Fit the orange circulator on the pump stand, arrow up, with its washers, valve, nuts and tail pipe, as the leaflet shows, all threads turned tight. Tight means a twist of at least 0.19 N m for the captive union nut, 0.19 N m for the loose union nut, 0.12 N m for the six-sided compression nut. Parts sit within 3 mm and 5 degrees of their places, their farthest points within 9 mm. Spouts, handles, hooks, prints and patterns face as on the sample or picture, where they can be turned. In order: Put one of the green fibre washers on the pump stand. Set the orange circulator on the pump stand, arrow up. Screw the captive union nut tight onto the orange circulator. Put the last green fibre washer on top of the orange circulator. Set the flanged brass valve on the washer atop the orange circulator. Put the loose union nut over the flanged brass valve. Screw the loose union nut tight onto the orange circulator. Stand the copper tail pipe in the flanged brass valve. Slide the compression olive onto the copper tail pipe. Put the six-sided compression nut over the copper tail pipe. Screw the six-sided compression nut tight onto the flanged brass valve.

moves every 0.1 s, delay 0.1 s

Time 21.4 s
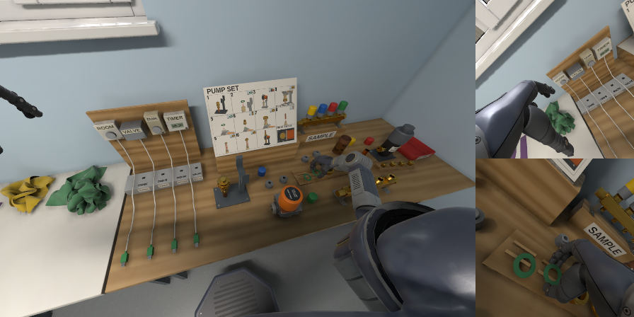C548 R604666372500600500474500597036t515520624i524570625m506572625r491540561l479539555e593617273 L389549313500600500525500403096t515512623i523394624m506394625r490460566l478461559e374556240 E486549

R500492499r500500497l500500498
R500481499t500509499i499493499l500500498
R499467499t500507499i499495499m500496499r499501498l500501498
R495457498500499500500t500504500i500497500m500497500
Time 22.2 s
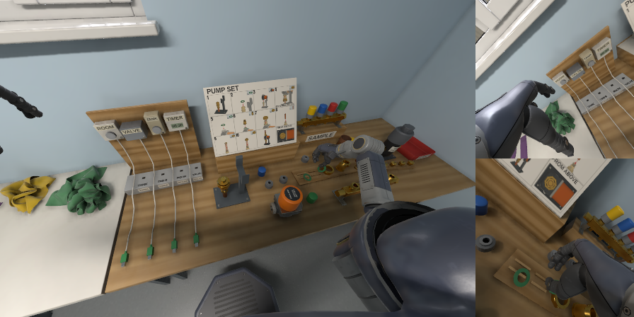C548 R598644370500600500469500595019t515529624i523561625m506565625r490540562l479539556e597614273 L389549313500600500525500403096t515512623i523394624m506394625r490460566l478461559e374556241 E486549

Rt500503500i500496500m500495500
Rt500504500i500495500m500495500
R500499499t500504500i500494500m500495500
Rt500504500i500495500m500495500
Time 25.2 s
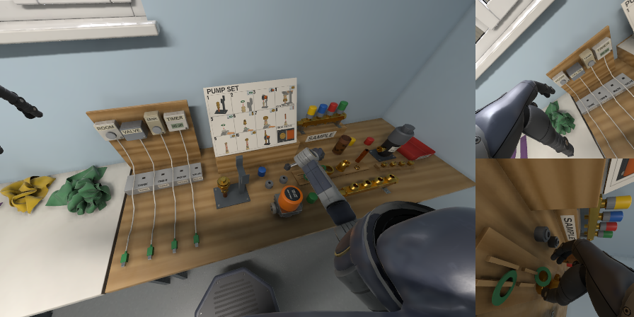C548 R605658378569572492512500599056t515511624i524582625m506582626r490540566l479539560e586620279 L389550313500600500525500403096t515512623i523394624m506394625r490460566l478461559e374556240 E486549

hold
hold
R506506499
R511513498
R512513497
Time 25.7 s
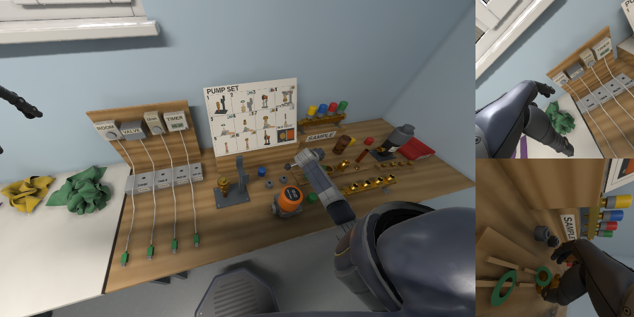C548 R606659378569572492512500599056t515511624i524582625m506582626r490540566l479539560e586620279 L389550313500600500525500403096t515512623i523394624m506394625r490460566l478461559e374556240 E486549

R510510498500501500500
R508508498
R506506499
R504503499
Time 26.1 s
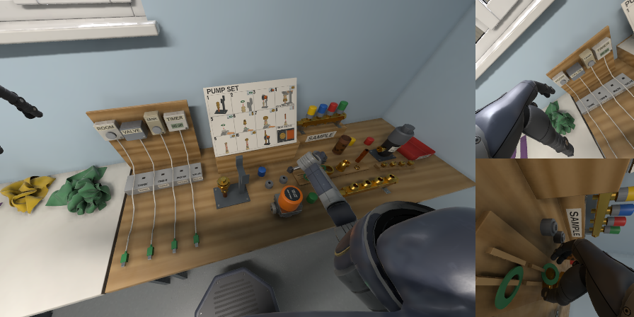C548 R611664377569572491513500599056t515511624i524582625m506582626r490540566l479539560e586620278 L389549313500600500525500403096t515512623i523394624m506394625r490460566l478461559e374556240 E486549

hold
hold
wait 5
R500499499500500499500t500506500i500495500m500495500
hold
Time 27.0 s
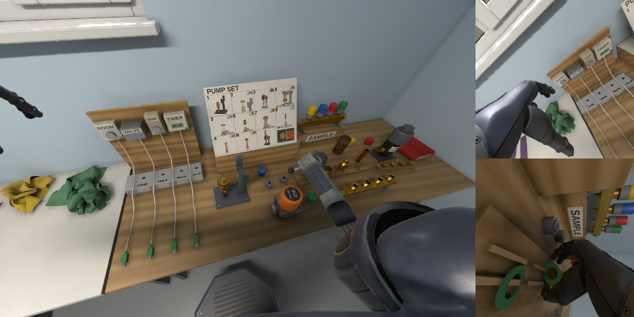C548 R612665377569572491513500599056t515511624i524582625m506582626r490540566l479539560e586620278 L389550313500600500525500403096t515512623i523394624m506394625r490460566l478461559e374556240 E486549

Rt500506500i500495500m500495500
Rt500504500i500495500m500494500
Rt500504500i500495500m500494500
Rt500504500i500495500m500494500
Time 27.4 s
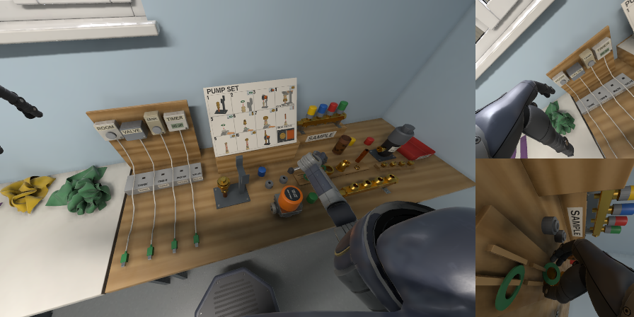C548 R612665377569572491513500599043t515518624i524576625m506576626r490540566l479539560e586620278 L389550313500600500525500403096t515512623i523394624m506394625r490460566l478461559e374556240 E486549

Rt499500500i500495500m500499500
Ri500499500m500498499
Rt500505499i500499499m500496498r500500499l500500499
Rt501510499i499498500m500496499r500500497l500500497
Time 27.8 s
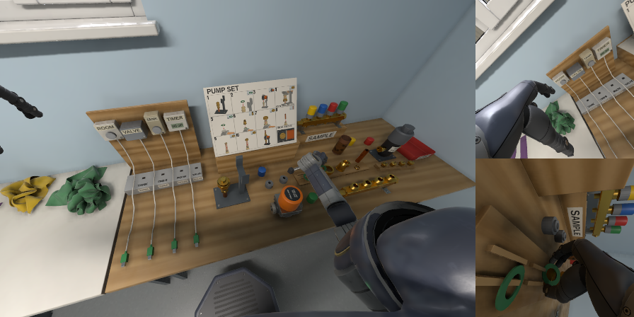C548 R612665377569572491513500599040t514518625i524572626m506573626r490540566l479539560e586620278 L389550313500600500525500403096t515512623i523394624m506394625r490460566l478461559e374556240 E486549

Rt501508499l501500497
Rr500500497
Ri500497499m500496499r500500497l501501498
Rl500500498
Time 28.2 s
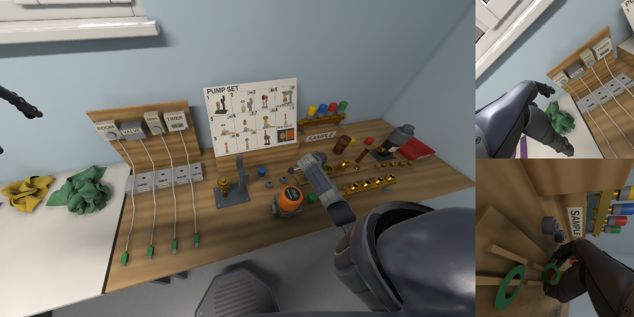C548 R612665377569572491513500599037t515520624i523572626m506572625r490540563l479539557e586620279 L389550313500600500525500403096t515512623i523394624m506394625r490460566l478461559e374556240 E486549

Rt501506499r500500497l500500498
Rt500506499i500497499m500495499l500500498
Rt500505499i500497499r500501497l500501498
Rt499499501i500499501m500499501r500500506l500499505
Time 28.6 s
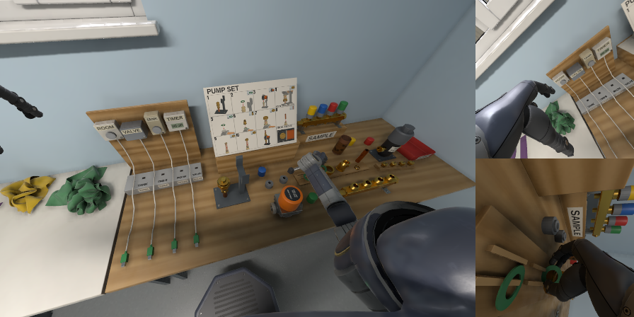C548 R612665377569572491513500599027t516526623i524569625m506568624r490540560l479540554e586620278 L389550313500600500525500403096t515512623i523394624m506394625r490460566l478461559e374556240 E486549

Rt500500501i500499501m500497501
Rt500501501i500498501
Rt500504500i500496500m501500500
Rt500504500i500495500m500502500
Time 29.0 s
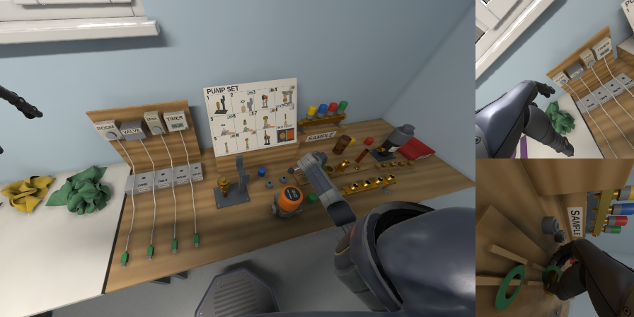C548 R612665377569572491513500599023t515527624i524567625m506565625r490540565l479539559e586620278 L389550313500600500525500403096t515512623i523394624m506394625r490460566l478461559e374556240 E486549

Rt500498500i500501500m500503500
Rt500487500i500512500m500510500
Rt500479500i500521500m500518500
Rt500482500i500518500m500516500
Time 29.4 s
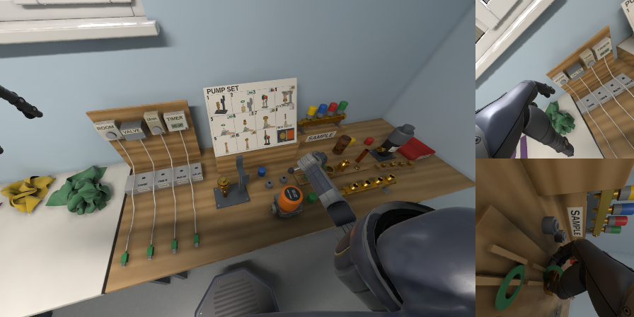C548 R612665377569572491513500599027t515526624i524567625m506569625r490540566l479539559e586620278 L389550313500600500525500403096t515512623i523394624m506394625r490460566l478461559e374556240 E486549

Rm500510500
hold
hold
hold
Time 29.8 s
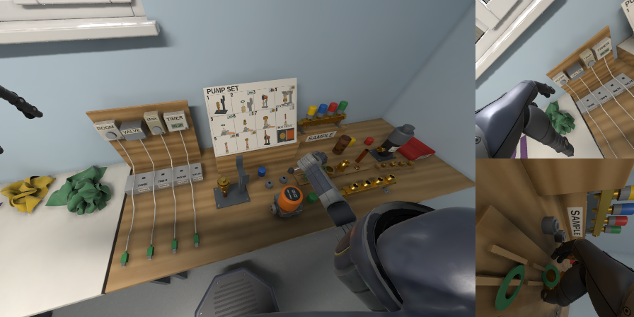C548 R612665377569572491513500599062t515508624i524585625m506585625r490540566l479539559e586620278 L389550313500600500525500403096t515512623i523394624m506394625r490460566l478461559e374556240 E486549

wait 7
R498497499
R494493500
R489488500
R486484501
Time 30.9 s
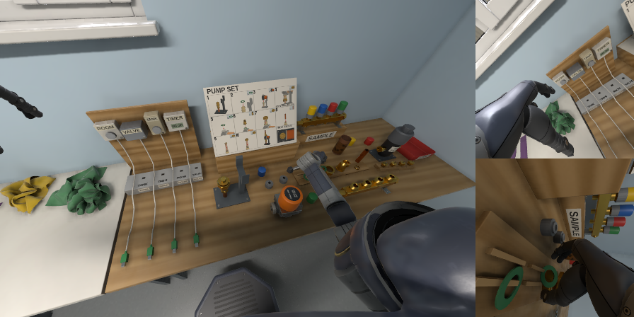C548 R610663377569572491513500599062t515508624i524585625m506585625r490540566l479539559e585620279 L389550313500600500525500403096t515512623i523394624m506394625r490460566l478461559e374556240 E486549

R485484501
R486485501
R490489500
R496495500
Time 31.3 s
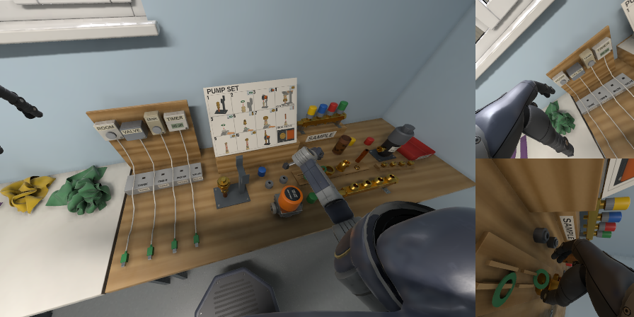C548 R603656378569572491513500599062t515508624i524585625m506585625r490540566l479539559e585620281 L389550313500600500525500403096t515512623i523394624m506394625r490460566l478461559e374556240 E486549

hold
hold
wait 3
Rt500497501i499504501m499492498
Rt500491501i496512501m499474486
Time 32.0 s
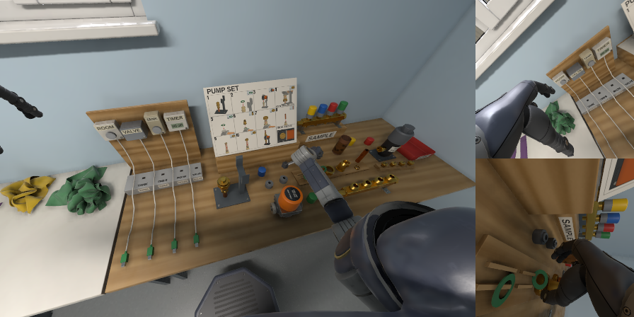C548 R603656378569572491513500599063t515508624i524585625m506585625r490540566l479539559e585620281 L389550313500600500525500403096t515512623i523394624m506394625r490460566l478461559e374556240 E486549

Rt500484500i494515500m499464468
Rt500484498i494515497m500469457
Ri495508497m501485465
hold
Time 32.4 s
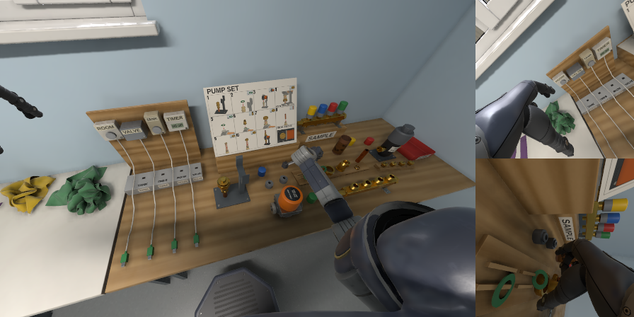C548 R603656378569572491513500599070t515489623i516604624m506544581r490540566l479539559e585620281 L389550313500600500525500403096t515512623i523394624m506394625r490460566l478461559e374556240 E486549

hold
Ri500501500
Rm500500499
hold
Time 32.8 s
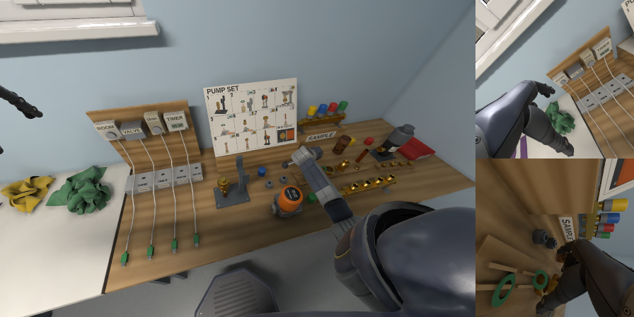C548 R603656378569572491513500599072t515488623i515606623m506544575r490540566l479539559e585620281 L389550313500600500525500403096t515512623i523394624m506394625r490460566l478461559e374556240 E486549

hold
R502501498t500505501i500489502
R504502498t500511501i500483500
R505503498500500501500t500513501i500485497
R505504498500501501500t500511498i500488488
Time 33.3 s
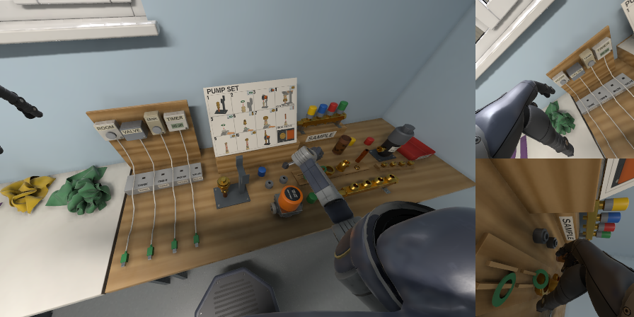C548 R604657378569572491513500599057t515496624i515591625m506544574r490540566l479539559e585620280 L389550313500600500525500403096t515512623i523394624m506394625r490460566l478461559e374556240 E486549

R505504498t500511493i500489484
R505504498501500501500t501513484i500496492
R506505497t501510486i500498495
R506505497500501501500t500503499i501497497m500500499
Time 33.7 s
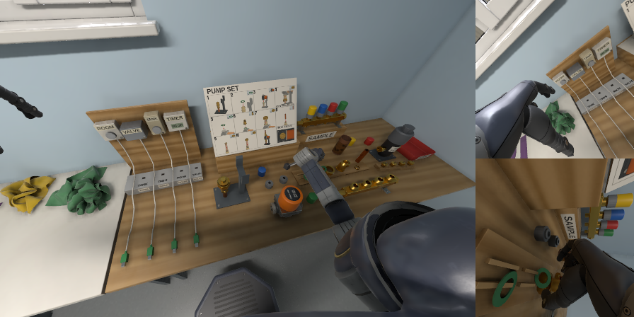C548 R606659377568573491513500599036t516510617i515579610m506544574r490540566l479539559e585620280 L389550313500600500525500403096t515512623i523394624m506394625r490460566l478461559e374556240 E486549

R506505497500501501500t499498501i500498497m500499500
R505504498t499500499i500500501
R504504498t500504495i500498501m500500499r500500499l500501499
R504503498500501501500t500501498i500500499m500501500r499500500l500501500
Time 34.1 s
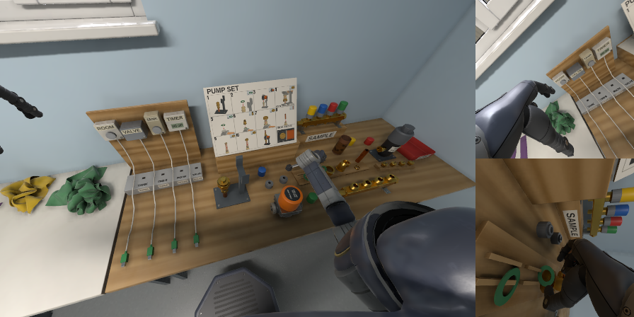C548 R608661377567573490514500599032t515514611i516578609m506543574r490540566l479539559e585621278 L389550313500600500525500403096t515512623i523394624m506394625r490460566l478461559e374556240 E486549

R504503498t500501501i501497498m500500499r500500499l500500499
R504503498t500502501i501496498m500500497r500500497l500500497
R503502498t500500497i500502500m500500501r500500501l500500501
R503501498
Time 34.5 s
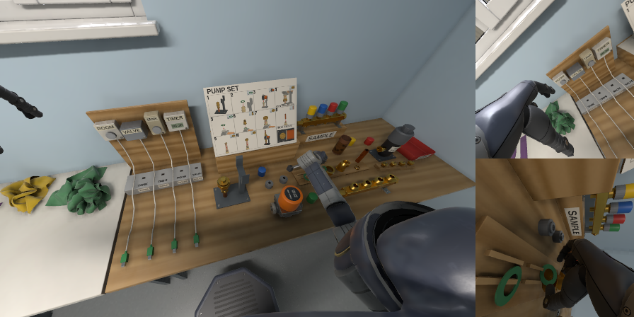C548 R610663376566574490515500599028t515516611i517575607m506543573r490540564l478539558e585621278 L389550313500600500525500403096t515512623i523394624m506394625r490460566l478461559e374556240 E486549

Rr500500502l500500502
Rr500500501l501500501
R500500499
hold
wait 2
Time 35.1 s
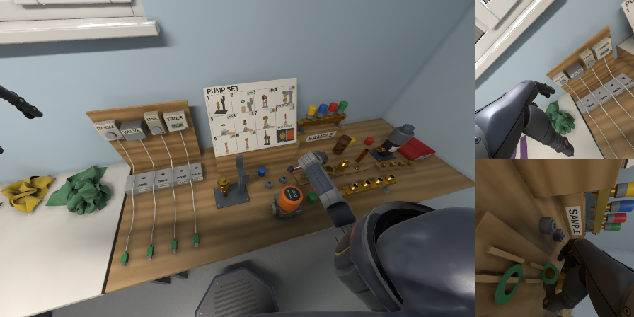C548 R610663376567574490515500599031t516515607i516579608m506544574r490540566l479539560e585621278 L389550313500600500525500403096t515512623i523394624m506394625r490460566l478461559e374556240 E486549

R504503499
R507507499
R508507499
R507505499
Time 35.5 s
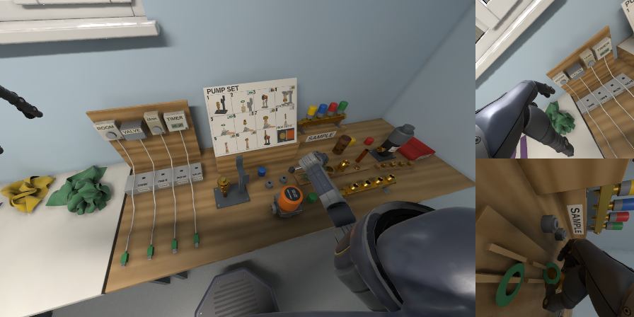C548 R612666376566574490515500599031t516515607i516579608m506544574r490540566l479539560e585621278 L389550313500600500525500403096t515512623i523394624m506394625r490460566l478461559e374556240 E486549

R506504499
R504504499
R502502499
hold
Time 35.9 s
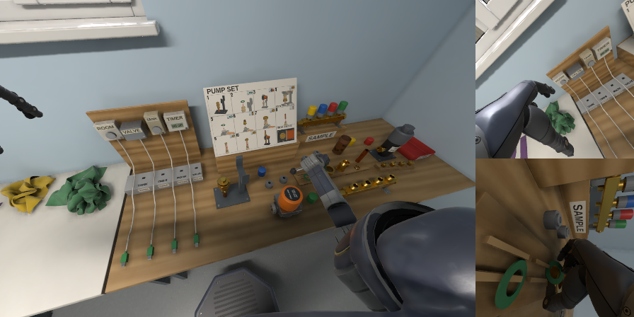C548 R614668376566574489515500599031t516515607i516579608m506544574r490540566l479539560e585621278 L389550313500600500525500403096t515512623i523394624m506394625r490460566l478461559e374556240 E486549

hold
Rt501505499i501495500
hold
Ri500495500
Rt500504500i500495500
Rt500499500i500499500
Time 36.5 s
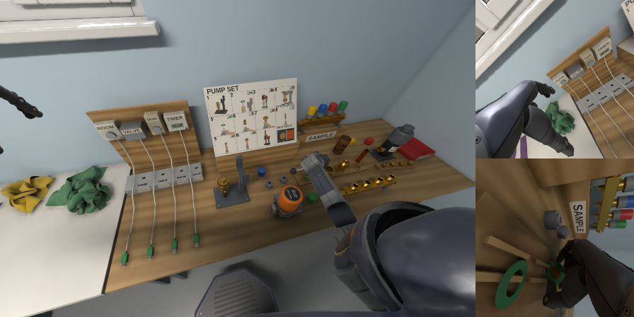C548 R614668376567574490515500599025t516519606i517574608m506544574r490540566l479539560e585621278 L389550313500600500525500403096t515512623i523394624m506394625r490460566l478461559e374556240 E486549

Rt500502500i501497499m500500497r500500498l500500498
R501499499500500501500t500502499r500500497
Rt500504499i500497499m500500497r500500497l500500497
Rm500500497r500500497
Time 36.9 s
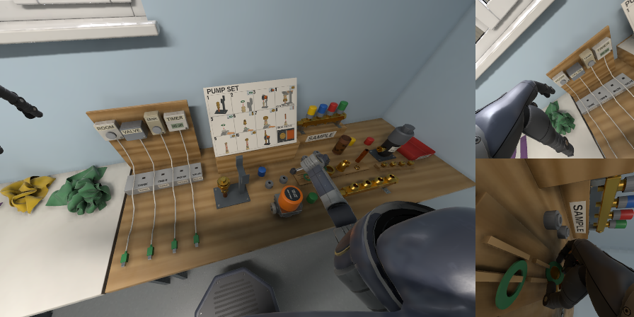C548 R614668376566574490515500599024t516519607i517573608m506544572r490540565l479539558e585621278 L389550313500600500525500403096t515512623i523394624m506394625r490460566l478461559e374556240 E486549

R500500499m500500497r500500497l500500498
Rm500500497l500500498
Rm500500497r500501498l500501498
hold
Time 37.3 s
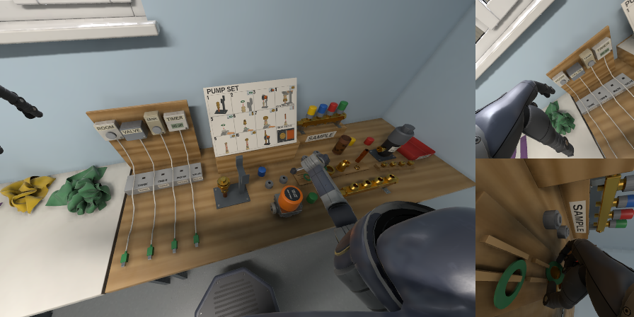C548 R614668376566574490515500599024t516520607i516573608m506544569r490540561l479539556e585621278 L389550313500600500525500403096t515512623i523394624m506394625r490460566l478461559e374556240 E486549

hold
R500495499r500501499l500500499e504497501
R500491499
R501488499i501496499
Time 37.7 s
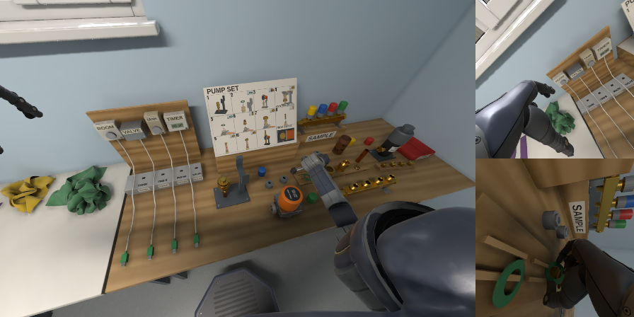C548 R614666376566575490515500599023t516520606i517573608m506544567r490541560l478540554e586620277 L389550313500600500525500403096t515512623i523394624m506394625r490460566l478461559e374556240 E486549

R501486499501500502500
R501477499502500507500
R500468498501500511500
R492463496500496513500
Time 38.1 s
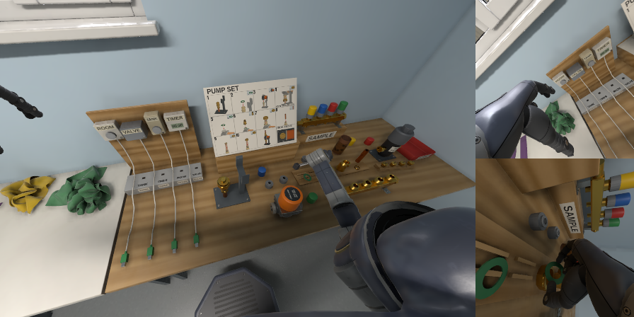C548 R614656376559581491515500599023t516520607i517573608m506544567r490542559l478540554e588619277 L389550313500600500525500403096t515512623i523394624m506394625r490460566l478461559e374556240 E486549

R481462493500492515500
R471466490499489514500e509496496
R463471488498487512500e508496498
R460474488497486511500
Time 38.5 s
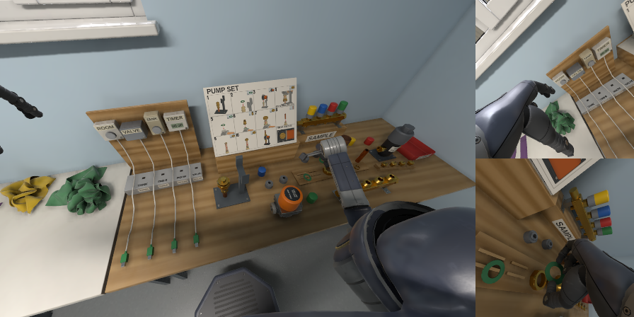C548 R604643373544590497501503600023t516520607i517573608m506544567r490542559l478540554e591618275 L389549313500600500525500403096t515512623i523394624m506394625r490460566l478461559e374556240 E486549

R461475489497485510500
R461475489497485510500
R460475488497486511500
R460475488497486511500
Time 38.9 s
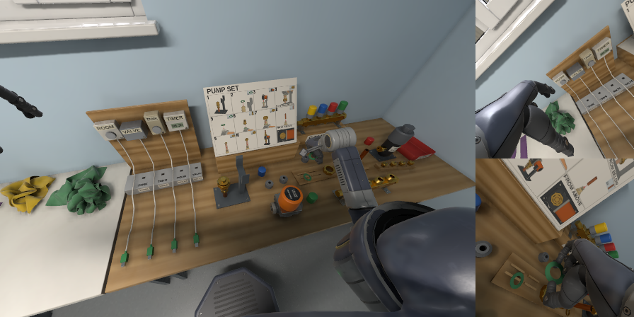C548 R585632369530595502478505597023t516520607i517573608m506544567r490542559l478540554e593617275 L389549313500600500525500403096t515512623i523394624m506394625r490460566l478461559e374556240 E486549

R461475489497485511500e505490511
R460475489497485511500e505489513
R460476489497486511500e502491515
R457479488497486510500e499493516
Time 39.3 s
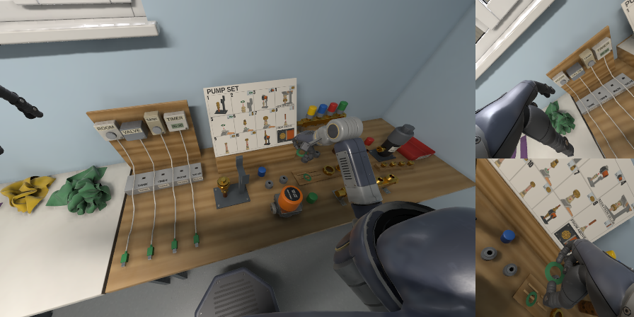C548 R567622364513599503456503590023t516520607i517573608m506544567r490542559l478540554e594614279 L389550313500600500525500403096t515512623i523394624m506394625r490460566l478461559e374556240 E486549

R455482488497486508500
R454486488498487506500
R453490489499488505500
R451494489499489503500
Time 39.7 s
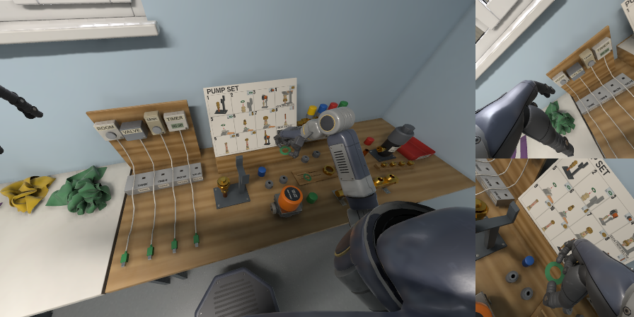C548 R546614359502600501438501579023t516520607i517573608m506544567r490542559l478540554e593611286 L389550313500600500525500403096t515512623i523394624m506394625r490460566l478461559e374556240 E486549

R450496489499490502500e489496518
R451498488500491501500e488496518
R451500488500491500500e485497519
R451500489500491500500e482496520
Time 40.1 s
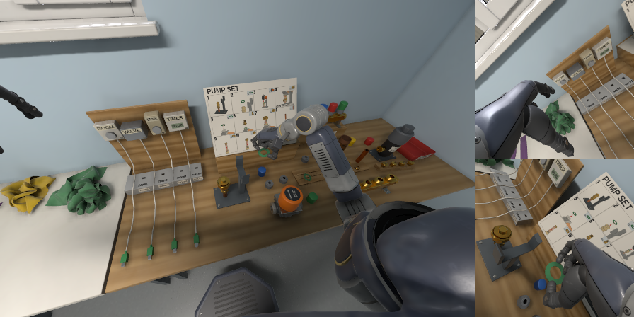C548 R524613354500600500427500568023t516520607i517573608m506544567r490542559l478540554e588610294 L389550313500600500525500403096t515512623i523394624m506394625r490460566l478461559e374556240 E486549

R451500489500491501500e481494520
R450501488500491501500
R452503489500492500500
R461515491501493500500
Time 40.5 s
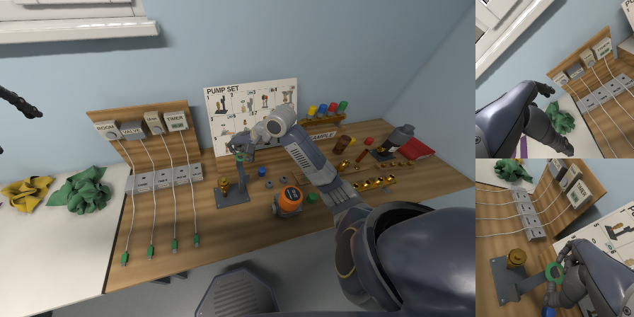C548 R499614349501600500417501556023t516520607i517573608m506544567r490542559l478540554e577607305 L389550313500600500525500403096t515512623i523394624m506394625r490460566l478461559e374556240 E486549

R471528493501494501500
R485530495
R497525498
R502514499
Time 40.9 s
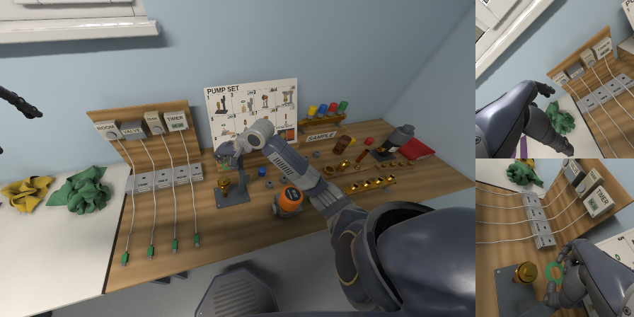C548 R491625347500600500414500552023t516520607i517573608m506544567r490542559l478540554e573611303 L389550313500600500525500403096t515512623i523394624m506394625r490460566l478461559e374556240 E486549

R502504499500500500500
hold
hold
hold
hold
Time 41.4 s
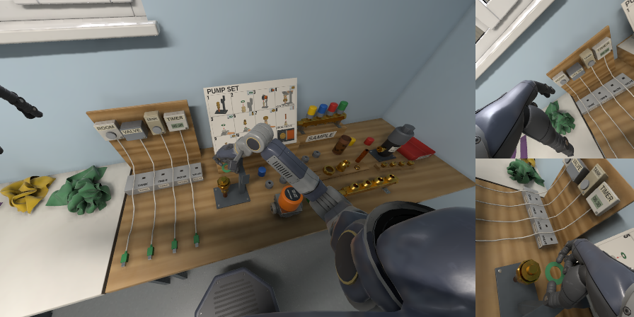C548 R491627347500600500414500552023t516520607i517573608m506544567r490542559l478540554e573613301 L389550313500600500525500403096t515512623i523394624m506394625r490460566l478461559e374556240 E486549

R502499500
hold
hold
hold
R496506490
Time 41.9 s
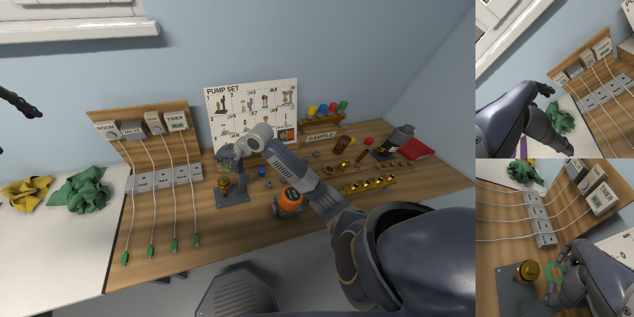C548 R491627347500600500414500552023t516520607i517573608m506544567r490542559l478540554e573613301 L389550313500600500525500403096t515512623i523394624m506394625r490460566l478461559e374556240 E486549

R491513481e499508491
R491517481500500501500
R494518486
R497516491
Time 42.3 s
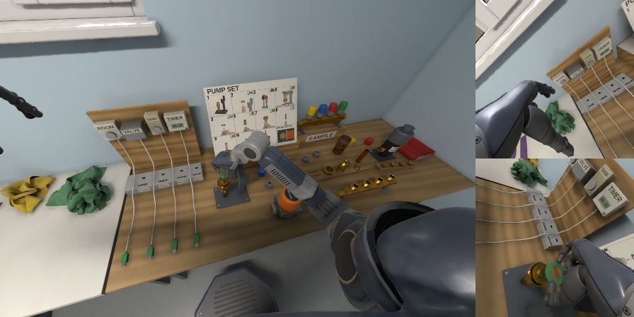C548 R488632342500600500415500552023t516520607i517573608m506544567r490542559l478540554e572616297 L389550313500600500525500403096t515512623i523394624m506394625r490460566l478461559e374556240 E486549

R499512497
R501511500
R501510500
R501505499
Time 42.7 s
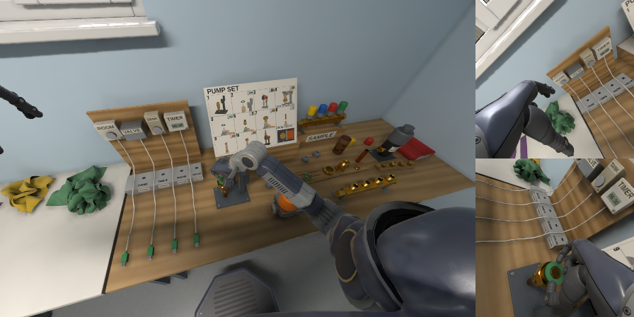C548 R487638340500600500414500552023t516520607i517573608m506544567r490542559l478540554e572619293 L389550313500600500525500403096t515512623i523394624m506394625r490460566l478461559e374556240 E486549

hold
hold
hold
Rt500502500i500498500
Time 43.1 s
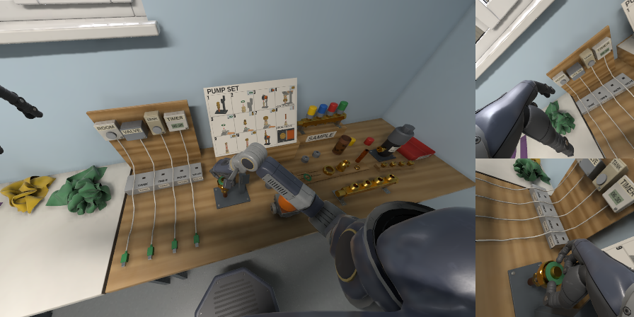C548 R487640340499600500415499552023t516520607i517573608m506544567r490542559l478540554e572620292 L389550313500600500525500403096t515512623i523394624m506394625r490460566l478461559e374556240 E486549

Rt501500500i500499500
Rt500498500i500502500
Rt499497500i500503500
R501500499t499495501i499506500m500500501r500500501l500500501
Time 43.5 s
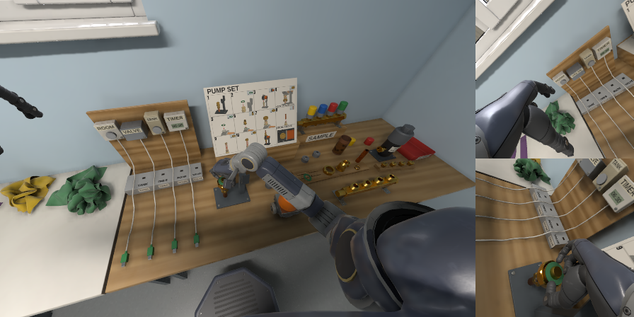C548 R487640340500600500415500552025t517519607i517574608m506544567r490542559l478540554e572620292 L389550313500600500525500403096t515512623i523394624m506394625r490460566l478461559e374556240 E486549

Rt499494503i499506503m500500504r500500502l500500502
Ri499504503m500500506r500500503
Rt500498502i499502502m500500505r499500503l500500502
Rm500500503
